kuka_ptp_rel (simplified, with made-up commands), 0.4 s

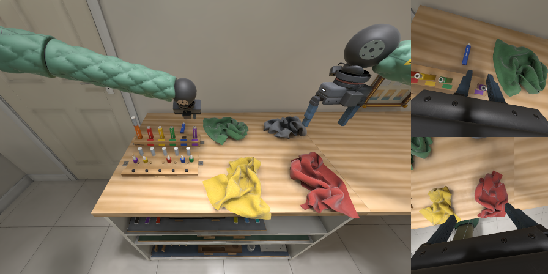R joints 104 78 -84 130 -75 103 -127, 536 -400 260, 0 0 -100, 0 -100 0, 110. L joints 115 33 -117 119 65 -66 -88, 756 51 152, 57 -1 -82, -3 -100 0, 33. Torso joints 563. Base. Camera 146 -6 532, 77 -2 -64, -3 -100 0

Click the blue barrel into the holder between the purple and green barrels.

L: PTP_REL {A1 -2.01, A2 -0.78, A3 1.12, A4 -11.96, A5 20.84, A6 -0.39, A7 -18.84}
